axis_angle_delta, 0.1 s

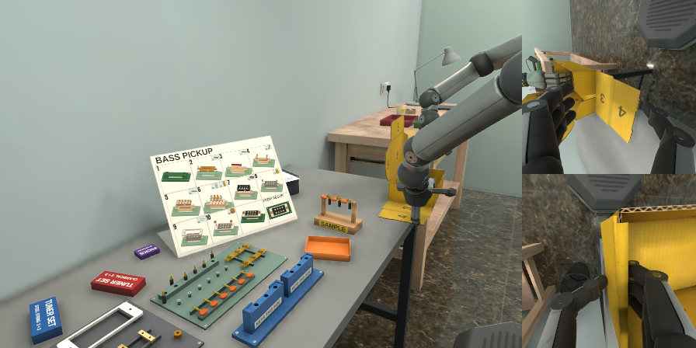R 471 -133 27, -1 21 -98, -5 98 21, 7, tips 0 -10 142, 23 14 147, 0 14 146, -23 14 146. L 394 238 71, 4 -77 -64, -3 64 -77, 101, tips 0 60 145, 23 -59 147, 0 -59 147, -23 -59 147. Base. Camera 180 1351 516, 56 -77 -31, -81 -58 -4

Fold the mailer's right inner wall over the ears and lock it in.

right position: 0.0 0.0 -0.2; rotation: -0.88 0.43 0.17 0.2; gripper: 0.8; thumb: 0.0 -0.1 0.0; index: 0.0 0.1 0.0; middle: 0.0 0.1 0.0; ring: 0.0 0.1 0.0
left position: 0.0 0.4 -1.7; rotation: -0.71 -0.11 0.70 4.3; gripper: 9.5; thumb: 0.0 -0.3 0.0; index: 0.0 0.5 0.0; middle: 0.0 0.5 0.0; ring: 0.0 0.6 0.0
base: 0.0 0.0 0.0
